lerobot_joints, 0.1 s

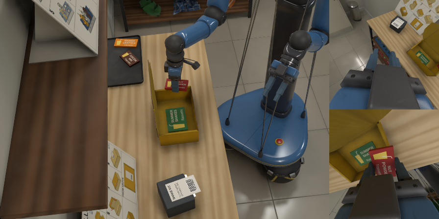R joints -5 18 94 0 -109 65, 546 -173 130, 5 0 -100, -86 -51 -4, 57. L joints 5 -11 142 3 -77 -4, 492 239 286, 81 2 -59, 1 -100 -2, 35. Torso joints 786. Base. Camera 1500 701 1580, -44 -44 -78, -64 77 -8
{"right_j1.pos": -5.3, "right_j2.pos": 18.3, "right_j3.pos": 94.0, "right_j4.pos": -0.1, "right_j5.pos": -109.4, "right_j6.pos": 64.6, "right_grip.pos": 61, "left_j1.pos": 4.6, "left_j2.pos": -11.0, "left_j3.pos": 141.8, "left_j4.pos": 2.7, "left_j5.pos": -76.7, "left_j6.pos": -3.6, "left_grip.pos": 37, "t1.pos": 786.4, "forward.pos": 0.0, "left.pos": 0.0, "turn_left.pos": 0.0}

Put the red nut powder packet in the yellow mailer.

{"right_j1.pos": -8.3, "right_j2.pos": 27.6, "right_j3.pos": 77.9, "right_j4.pos": 0.1, "right_j5.pos": -104.9, "right_j6.pos": 59.3, "right_grip.pos": 57, "left_j1.pos": 4.7, "left_j2.pos": -11.1, "left_j3.pos": 141.9, "left_j4.pos": 2.8, "left_j5.pos": -76.7, "left_j6.pos": -3.7, "left_grip.pos": 37, "t1.pos": 786.4, "forward.pos": -0.1, "left.pos": 0.0, "turn_left.pos": 0.0}
